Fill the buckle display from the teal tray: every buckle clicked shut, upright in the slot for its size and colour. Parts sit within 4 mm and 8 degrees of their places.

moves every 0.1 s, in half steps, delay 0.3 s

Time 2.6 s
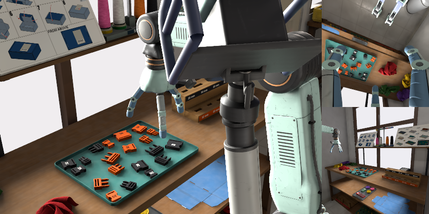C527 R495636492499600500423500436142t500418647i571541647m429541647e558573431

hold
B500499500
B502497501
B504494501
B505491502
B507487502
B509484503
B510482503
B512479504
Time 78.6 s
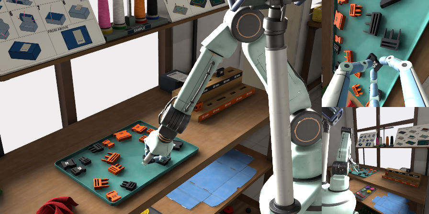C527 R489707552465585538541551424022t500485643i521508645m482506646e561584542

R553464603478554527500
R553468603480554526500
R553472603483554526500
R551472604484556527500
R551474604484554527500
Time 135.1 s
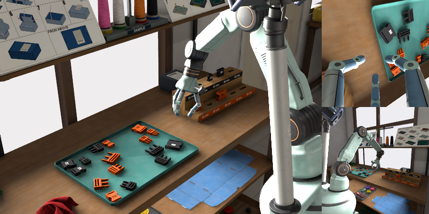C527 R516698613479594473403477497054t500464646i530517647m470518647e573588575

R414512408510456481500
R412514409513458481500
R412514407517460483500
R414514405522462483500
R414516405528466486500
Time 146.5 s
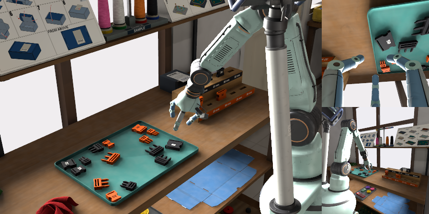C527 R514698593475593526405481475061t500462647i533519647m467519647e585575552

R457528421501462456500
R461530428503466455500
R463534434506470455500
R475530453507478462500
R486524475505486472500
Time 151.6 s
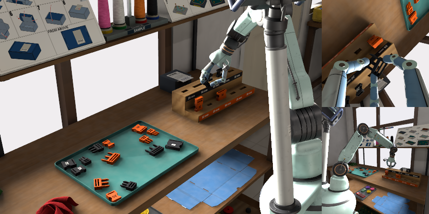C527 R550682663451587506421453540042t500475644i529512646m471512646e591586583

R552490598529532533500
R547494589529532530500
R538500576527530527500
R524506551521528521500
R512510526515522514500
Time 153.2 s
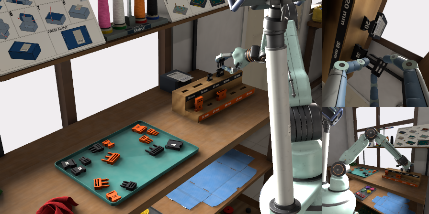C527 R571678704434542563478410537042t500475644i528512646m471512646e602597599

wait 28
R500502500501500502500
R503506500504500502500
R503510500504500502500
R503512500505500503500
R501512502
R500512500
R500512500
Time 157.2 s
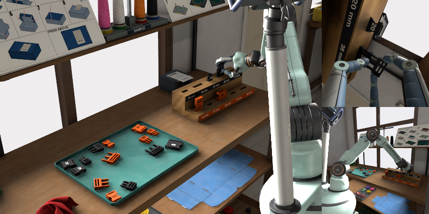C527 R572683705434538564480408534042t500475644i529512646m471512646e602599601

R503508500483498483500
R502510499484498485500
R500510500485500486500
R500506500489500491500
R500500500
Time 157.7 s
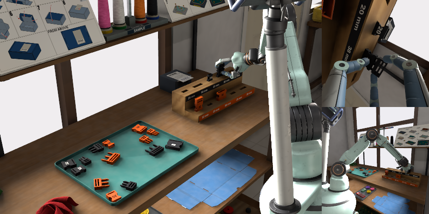C527 R572686704437551558470415543042t500475644i528513646m471512646e601599601

R500496500
R500494500499500498500
R500496500
hold
hold
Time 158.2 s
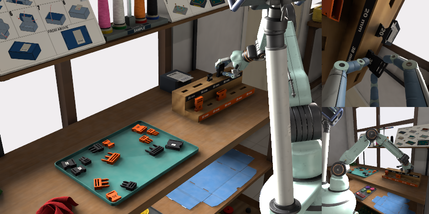C527 R572686704441559554465420549042t500475644i529513646m471513646e601598600

hold
hold
R503500500
hold
hold
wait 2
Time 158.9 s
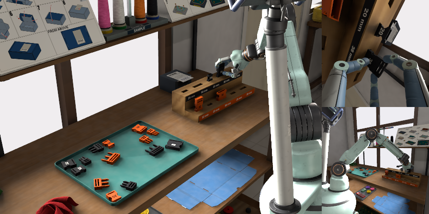C527 R572686704441560554464421549042t500475644i529513646m471513646e601598600

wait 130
R502502499
R502504499m510498497
R500504500t500497500i492499498m507500498
Rt500491502i499503500m501503500
Rt500488502i504506501m497506501
Rt500490502i504506501m496506501
Ri504505501m497505501
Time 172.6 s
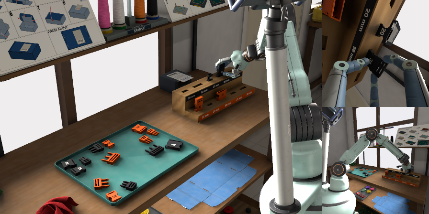C527 R572686704441560554464420549043t500475644i529513646m471513646e601598600

R500500500t500498500i502502500m498502500
hold
R500498500
R500486500503500500500i500499500
R500472497504500499500
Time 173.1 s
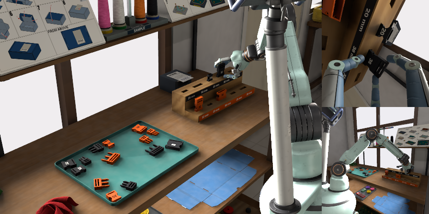C527 R572687704441560554464421549061t500462647i533520647m467520647e601598600

R492452485506496498500
R482442468503492495500
R464464435493480483500
R449492409483468472500t500494500i505503500m495503500
R441508400481462466500t500492500i506504500m494503500
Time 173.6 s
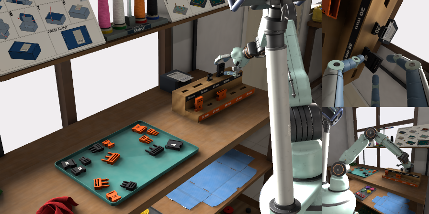C527 R572680703441559555463419546061t500462646i533519647m467520647e600595597

R441516397481460461500t500494500
R441522397483460459500
R440524396483458459500
R440524396486458457500
R440526396489458457500
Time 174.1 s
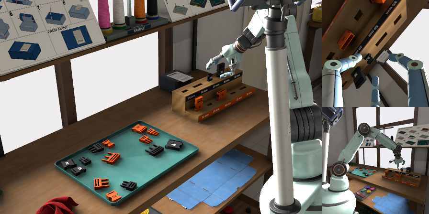C527 R561677682445576535437435541071t500456646i538522647m462522647e594586584

R439528397493456458500
R439528397496454459500
R441530397498454462500
R441530397501454462500
R441532397505452463500
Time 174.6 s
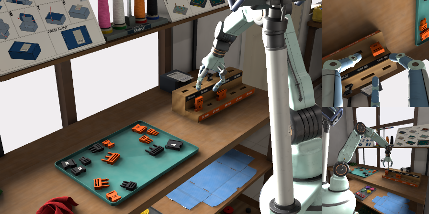C527 R544685650474596507404473511074t500455646i539523647m461523647e585583574

R440534396506448465500
R443536396509446468500
R444536397512446471500
R444540397515444471500
R446542399517444474500
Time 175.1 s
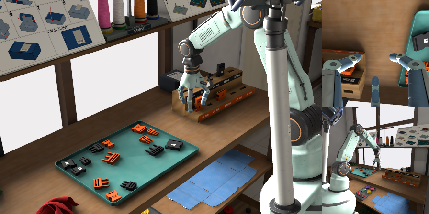C527 R528694621507600507406509466074t500455646i539523647m461523647e575583566

R450540410518446478500
R460540424518450481500
R474532449518460484500
R488524474515472490500
R496512490507486496500
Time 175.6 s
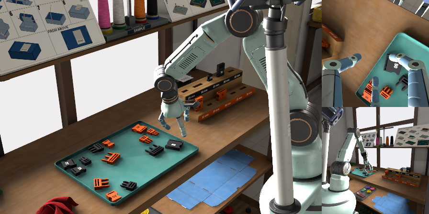C527 R514704594523592531441538429074t500455646i539523647m461523647e561587558

hold
R501500502500500500500
hold
R500502500
R501514502
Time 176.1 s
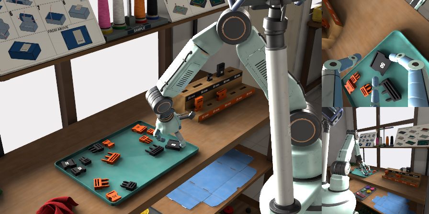C527 R511710587522586546461550423074t500455646i539523647m461523647e554590553

R503526503
R501526502
R500520500t500505500i496497500m504498500
R500512500
Rt500505500i495498500m505498500
R501506502t500505500i495499500m505499500
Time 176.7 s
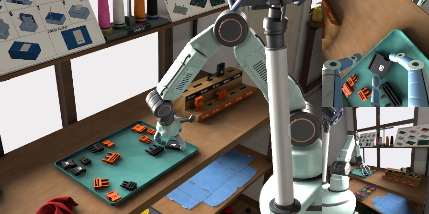C527 R511714587522586545461551423074t500455646i539523647m461523647e552592554

Rt500505500i499502500m500501500
R501504502t500502500i495500500m504500500
Rt500504499i491498499m509497499
Rt500506498i487495498m512495498
hold
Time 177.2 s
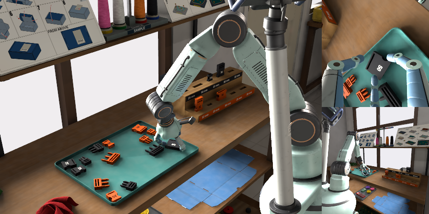C527 R511715587522586545461550423062t500463647i536518646m464519646e551593554

R501502502502500499500
Rm512498498
hold
R500496500t500498501i492500499m509500499
R500482500500500503500t500499500i490499498m511499498
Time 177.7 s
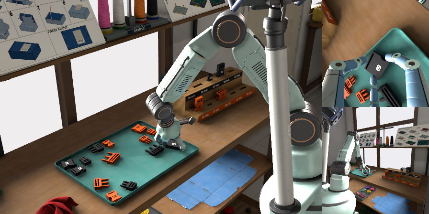C527 R511715587522586546461551423055t500469645i534515646m464515646e551593554

R505464506499506508500t500501500i489498498m512498498
R517446520495518515500i489498497
R527436537490530519500
R536436556484542525500
R541444568483550529500
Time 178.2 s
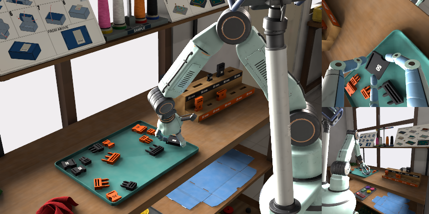C527 R512710588520587544456549424056t500469645i534515646m465516646e554590554

R542448575485552529500
R542454578487552530500
R540458582487552530500
R539464583490550531500
R534470584492548531500
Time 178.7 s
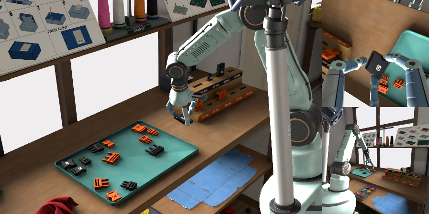C527 R522694605511596524419523446055t500470645i534515646m465516646e573581558

R534472587494548532500
R534476590497546532500
R531480590498544534500
R528484590498544534500
R525488589501544534500
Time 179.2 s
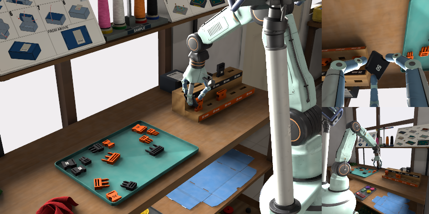C527 R531685629490598514401492489055t500470645i534515646m465516646e583578561

R525494592502542536500
R524498594502542536500
R518502593502542536500
R514506589503542534500
R512514583503542534500
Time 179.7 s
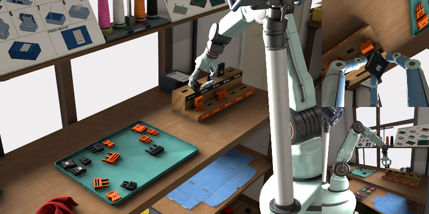C527 R538682654466591522413460529055t500470645i534515646m465516646e586580569

R507518568502538533500
R504518544503532527500
R501516523500524518500
R500508506499512508500
R498502501500504503500
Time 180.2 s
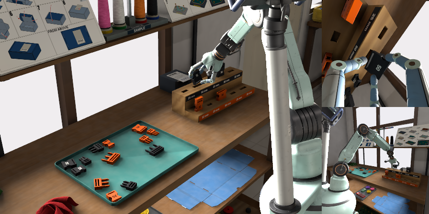C527 R541685677451578539445438556055t500470645i534515646m465516646e587586581

hold
R499500498
hold
hold
hold
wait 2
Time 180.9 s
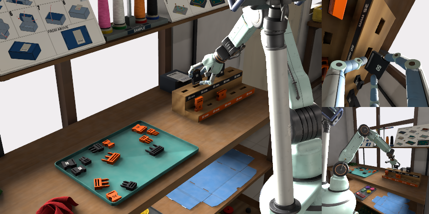C527 R541686678450575543454435560055t500470645i534515646m465516646e587587583

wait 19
R499504498496500495500
R497508500491498489500
R496510501489498488500
R498512501
R500512500
R502510499499500498500
R505504496497500497500
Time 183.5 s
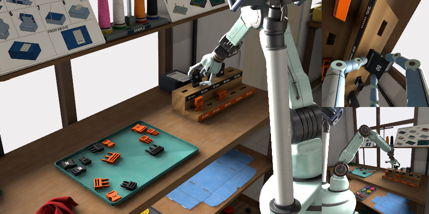C527 R540688678454580538450441563055t500470645i534515646m465516646e586588584

R506500492496498495500
R508502491493498495500t500499500
R509504492493500495500
R506506492492500494500
R497500503501500502500
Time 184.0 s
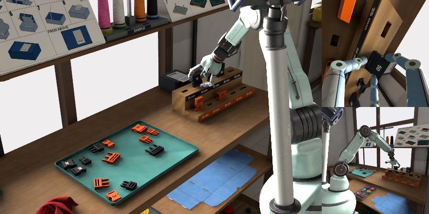C527 R541689677456582536448444564055t500470645i534516646m465516646e586589585

hold
hold
hold
hold
hold
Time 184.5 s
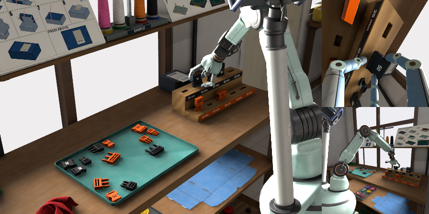C527 R542689677456583535447445565056t500469645i534516646m465517646e586589585

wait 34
R502500496502498499500
R505502493500496497500
R506504492499496496500
R506504492499496496500m512497497
R506508492496498495500
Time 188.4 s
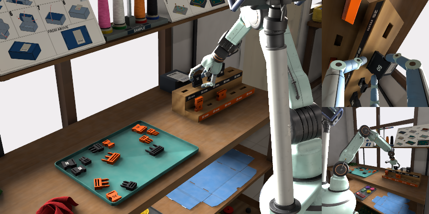C527 R542689677457583535446445564056t500469645i534517646m465517646e586589584

R505510496493500492500
R503508497493498492500
R502504499
hold
hold
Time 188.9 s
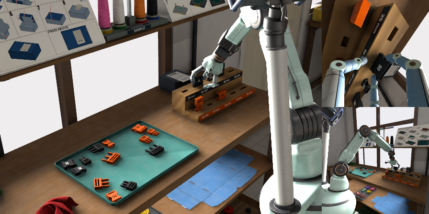C527 R544691675460586531442450564056t500469645i534516646m465516646e586589584

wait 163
Ri490497498m511498498
Rt500495501i495500499m506500499
Rt500489501i501504500m499504500
Rt500487502i504506501m496506501
Rt500491501i504506501m496506501
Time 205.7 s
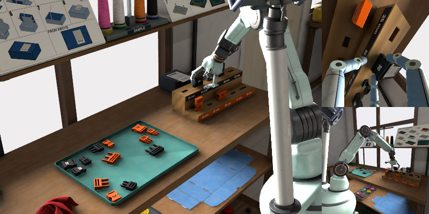C527 R544691675461587530442451565056t500469645i534516646m465516646e586589585

Ri504504500m497504500
Ri502501500m499501500
hold
R500496500i500499500
R500482500503500500500
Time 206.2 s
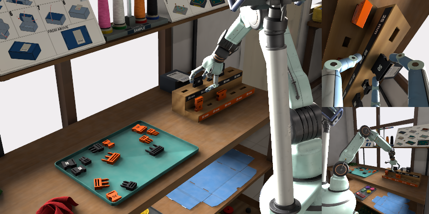C527 R544691675461587530441451565075t500455647i539523647m461523647e586589585

R496464495504502502500
R490446485507504505500
R476442470505510509500
R454466445492524515500
R437494425480536520500t500499500
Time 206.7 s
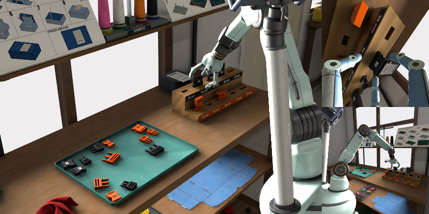C527 R543686674460586533443449564075t500455647i540523647m461523647e586587583

R429506419476542521500
R430510418474544522500
R430512418471546525500
R430516418471546525500
R430516418471546525500
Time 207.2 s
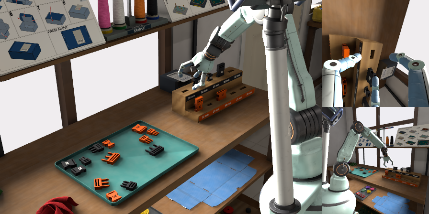C527 R529680657457583535472451583075t500454647i540523647m461523647e586581569

R431518419471544525500
R431518419469544525500
R431518419469544525500
R431520419469544525500
R433520421467544523500
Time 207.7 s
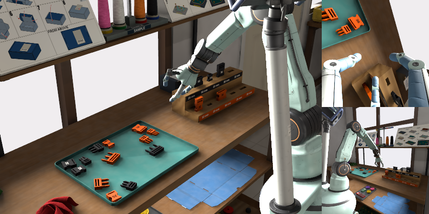C527 R510685634452581533521474594075t500454647i540523647m461523647e583578562

R430520420467544523500
R431520419467544523500
R431520419467544523500
R429520419466542522500
R429522419465542523500
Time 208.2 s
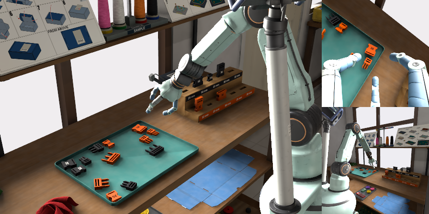C527 R491691611447579530560511579075t500454647i540523647m461523647e578580559

R430522420466542525500
R429524419467542526500
R430524420466542525500
R431528422463542525500
R433530423463542525500
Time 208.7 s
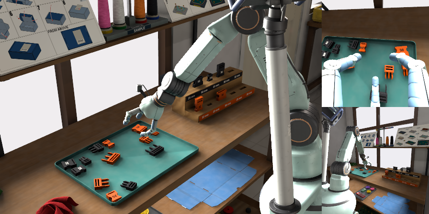C527 R473697589442576528579546540075t500454647i540523647m461523647e567584557

R439532428465542523500
R453530443467542523500
R470524465473536518500
R485518483482526513500
R495508494491514508500
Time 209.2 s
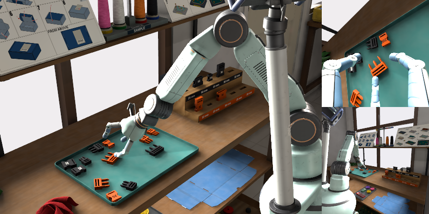C527 R455705568436572528572568489075t500454647i540523647m461523647e552592552

hold
hold
R504506505500498497500
R505512506
R504514505
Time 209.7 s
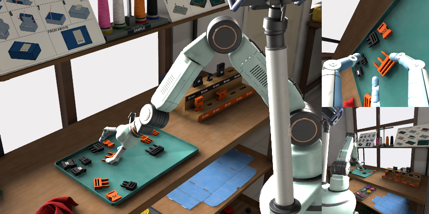C527 R452708565435570530563572470075t500454647i540523647m461523647e546596549

R501516502
R500516500
R500516500t500506500i495497500m505497500
R500512500t500510500i491495500
Rt500505500i495498500m505498500
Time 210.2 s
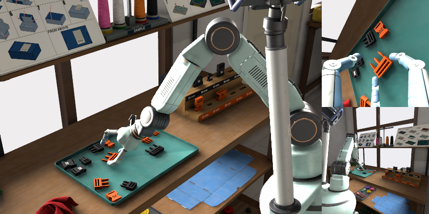C527 R453711566436571530564571470075t500454647i540523647m461523647e545597550

Rt500505500i499501500m502501500
Rt500502499i496499499m506499499
Rt500505499i491496498m510496498
Rt500506498i488494497m513494497
Ri488495497
R500500500t500503499
